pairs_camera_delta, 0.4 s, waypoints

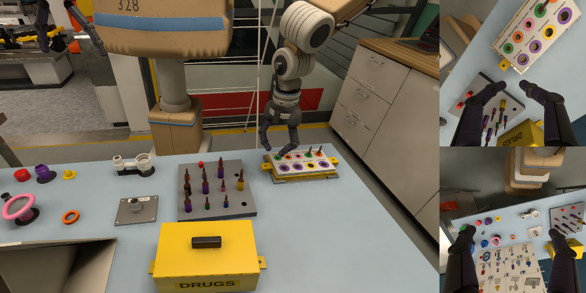R -348 -233 534, -1 77 63, 99 10 -11, 126, tips 0 -74 146, 0 74 147. L 153 7 620, 0 78 63, 79 39 -48, 22, tips 0 20 146, 0 -19 147. Base. Camera 505, 1 -78 -63

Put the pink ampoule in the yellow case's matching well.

L: position x=-122 y=+20 z=-62 rotation rx=+0.0 ry=-0.1 rz=+0.1 grip=+1 thumb thumb_x=+0 thumb_y=+1 thumb_z=+0 index index_x=+0 index_y=+0 index_z=+0 | base forward=+0 left=+0 turn_left=+0.0
